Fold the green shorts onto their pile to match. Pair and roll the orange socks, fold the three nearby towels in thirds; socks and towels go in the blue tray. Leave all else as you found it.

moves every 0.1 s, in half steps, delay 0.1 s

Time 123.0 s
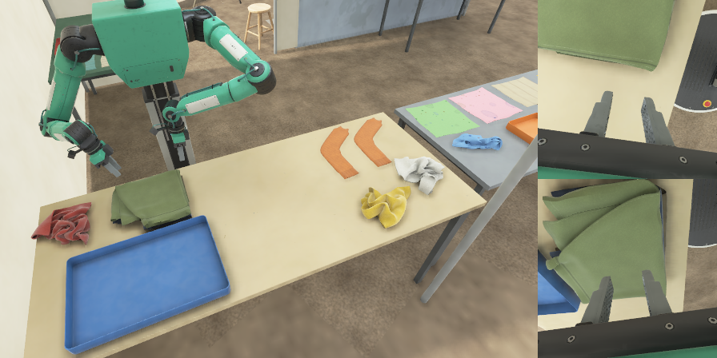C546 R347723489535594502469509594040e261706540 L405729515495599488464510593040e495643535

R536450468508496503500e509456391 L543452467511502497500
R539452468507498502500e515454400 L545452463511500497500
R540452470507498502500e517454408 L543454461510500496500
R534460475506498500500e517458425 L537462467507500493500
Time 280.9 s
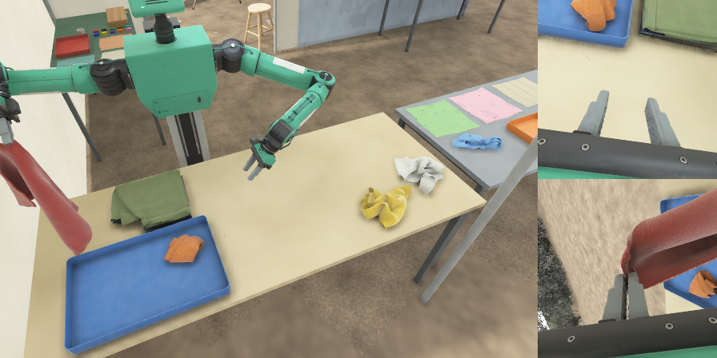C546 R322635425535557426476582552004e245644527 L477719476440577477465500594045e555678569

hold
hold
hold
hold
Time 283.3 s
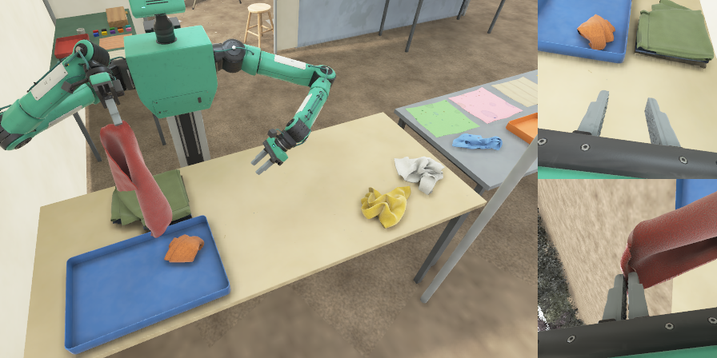C546 R403629438539557428473582551004e303645455 L486712479424558471465500594045e557677583

R572502520500496500500e571486476 L515484507496500513500
R561502517500496500500 L513486507494500511500
R549500514497496500500 L510488507496500510500
R534500509 L506492506
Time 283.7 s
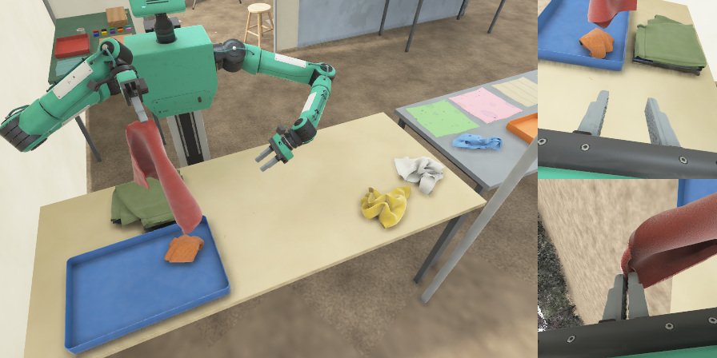C546 R416630441540557429471582550004e317643451 L489710480419551470465500594045e558676587

R520498506499498499500 L503494503499500504500
R507498504
hold
hold
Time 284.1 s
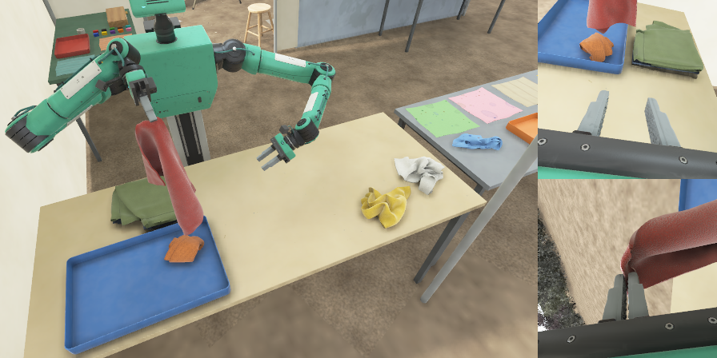C546 R418630442541557429472582550004e320643450 L489710480419550470465500594045e557677587

hold
hold
R496500501 L496498501
R493500501 L494498500
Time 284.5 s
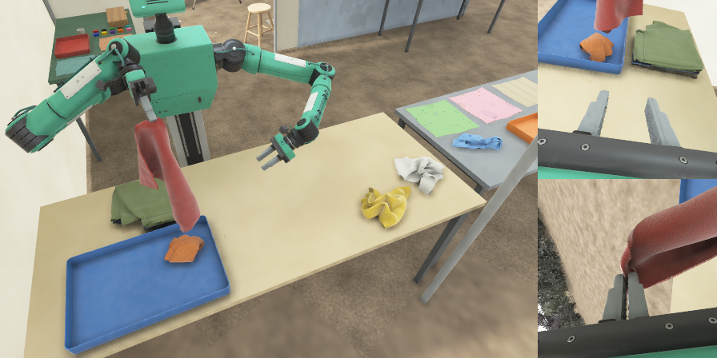C546 R418630442541557429472582550004e320643450 L489710480419550470465500594045e557677587

hold
hold
R496498501
hold
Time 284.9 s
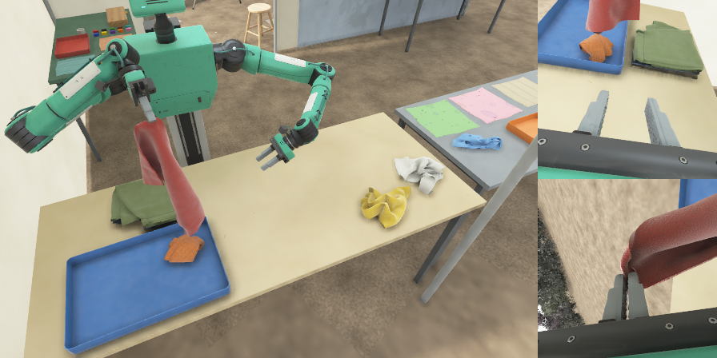C546 R418630442541557429472582550004e319643450 L489710480419550470465500594045e557677587

B500501500
B498507500
B496518501
R503496506 B493531501
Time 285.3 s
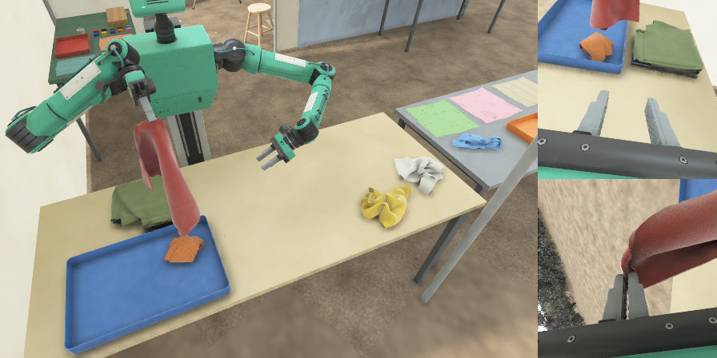C546 R421630443542557429472582550004e322643452 L492709482419550470465500594045e560677589

R510494510499500501500 B491541502
B488550502
B487556502
B486562502
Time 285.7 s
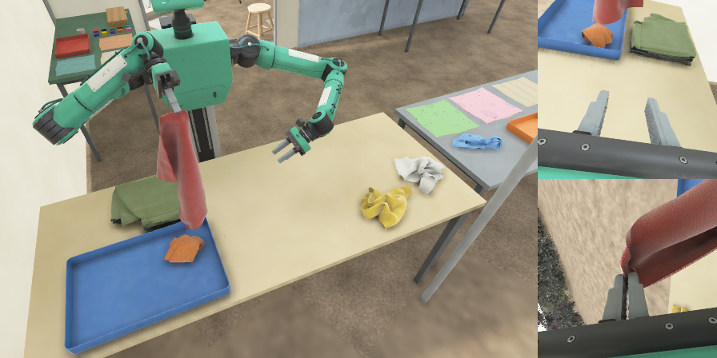C546 R442630457542557429471582550004e341643463 L513710496419550469464500593045e579677601

R500498503 B486562503
B485564503
B485562503
B486558503
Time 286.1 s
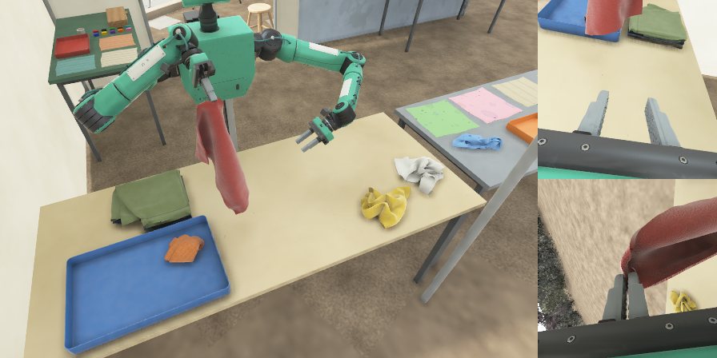C546 R464630470542557430471582549004e366643477 L535710510419550468464500593045e602677618

B488551503
B490544502
B493534501
B495522501
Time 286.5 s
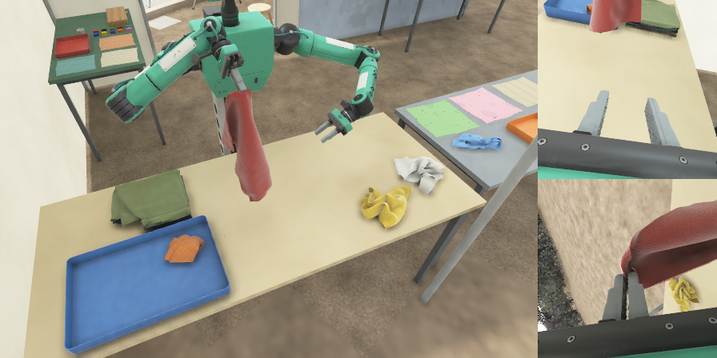C546 R483630482542557430470582549004e383643487 L554710522419549468463500593045e618677629

B497511501
hold
hold
hold
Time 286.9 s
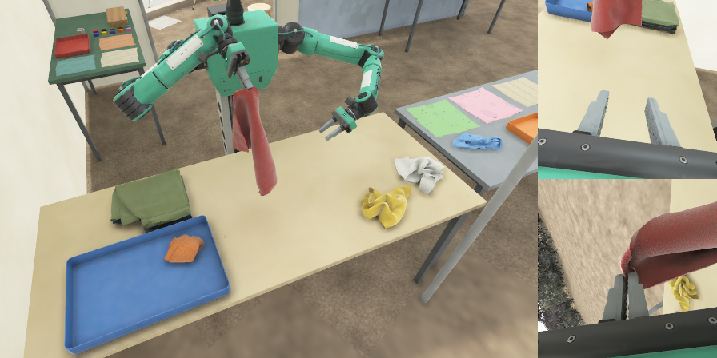C546 R484630482543557430471582549004e385643489 L554709523419550468463500593045e621677631

hold
hold
hold
hold
